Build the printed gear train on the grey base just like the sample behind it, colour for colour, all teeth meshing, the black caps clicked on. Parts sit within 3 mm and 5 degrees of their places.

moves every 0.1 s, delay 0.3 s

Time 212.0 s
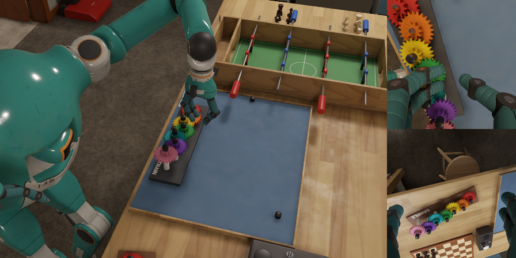C544 R416675361526596511538480590126t500425646i512574647m488574647e337646326 L506708470499600500579501438019t500519645i512482647m488483647e492656543

L530509461500532499500
L530509461500532499500
L529509461500532499500
L530510461500533499500
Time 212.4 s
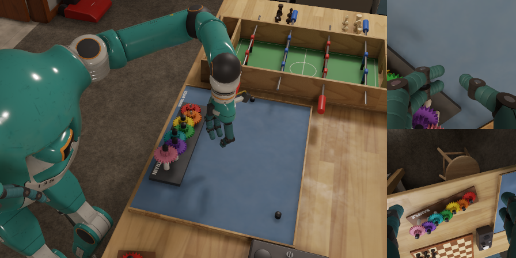C544 R416676361526596511538480590126t500425646i512574647m488574647e337646326 L519711452498600501540502408019t500519645i512483647m488483647e505665524

L530510462500533499500
L530510462500532499500
L530511461499532499500
L530512462499532499500
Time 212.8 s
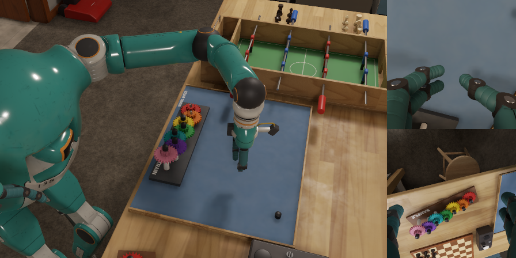C544 R416676361526596511538480590126t500425646i512574647m488574647e337646326 L532715435499600502491502400019t500519645i512483647m488483647e510670504

L529512464500530498500
L522511471500524498500
L516509480499517499500
L511506488499510499500
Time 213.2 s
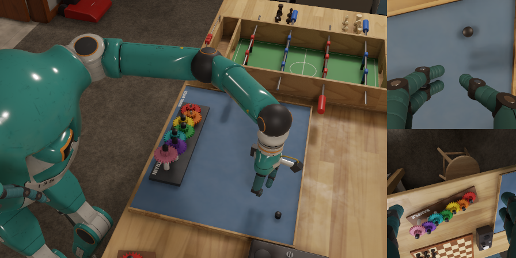C544 R416676361526596511538480590126t500425646i512574647m488574647e337646326 L544720418500600502445502417019t500519645i512483647m488483647e509672482

L507504494499505499500
L503502497500503499500
L501501499500501499500
hold
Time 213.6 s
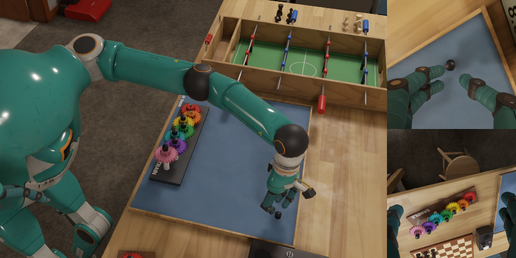C544 R416676361526596511538480590126t500425646i512574647m488574647e337646326 L551724408501600502424502435019t500519645i512483647m488483647e504672465

hold
L500506500
L500512500
L500513500
